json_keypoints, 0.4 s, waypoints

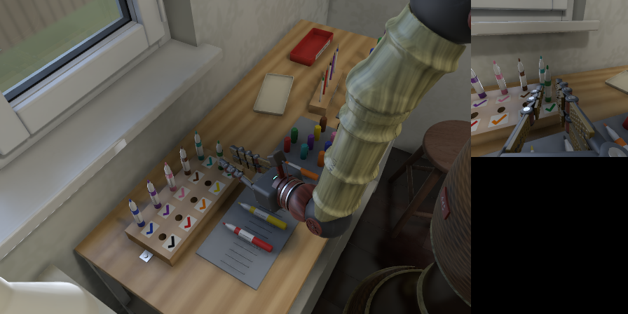R 635 -59 96, 78 -56 -27, -57 -82 3, 24. Camera 463 476 755, 19 -63 -76, -97 -23 -6
{"arm": {"points": [540.7, 7.8, 128.4, 647.5, -40.8, 94.9, 622.1, -77.2, 96.2]}}

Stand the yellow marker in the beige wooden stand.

{"arm": {"points": [534.4, 25.9, 172.2, 614.5, -15.1, 90.4, 590.5, -46.3, 92.1]}}
